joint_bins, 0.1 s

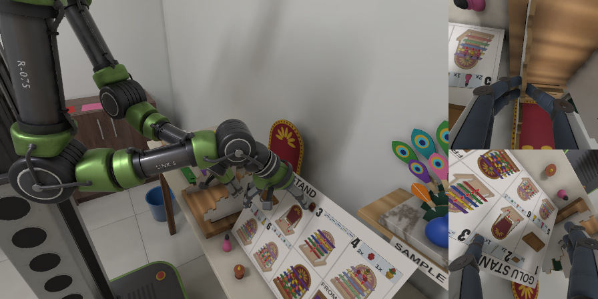R joints 21 -20 121 -3 -52 -153, 433 -322 238, 29 16 -94, -74 66 -11, 126, tips 0 -75 146, 12 74 147, -12 74 147. L joints -59 20 60 -40 -106 -22, 428 -126 138, 44 3 -90, -3 100 2, 0, tips 0 8 144, 12 -9 146, -12 -10 146. Torso joints 814. Base. Camera 108 -662 666, 40 76 -51, 88 -47 -1

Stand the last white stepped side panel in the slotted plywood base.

128 128 128 128 128 128 255 128 128 128 128 128 128 128 128 128 128 128 126 128 129 129 0 128 128 128 128 128 128 128 128 128 128 128 128 128
